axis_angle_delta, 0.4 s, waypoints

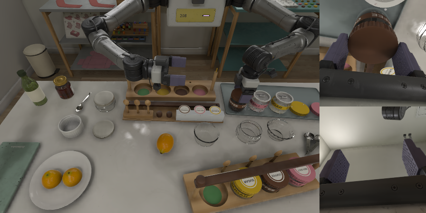R 596 -108 246, 10 100 0, -100 10 0, 94. L 543 166 89, 0 0 -100, 100 -5 0, 77. Base. Camera 1133 -179 646, -68 -1 -74, -1 100 -1

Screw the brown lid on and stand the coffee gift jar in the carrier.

right position: -0.1 0.0 0.0
left position: -0.1 0.1 -0.4; gripper: 6.7
base: 0.0 0.0 0.0
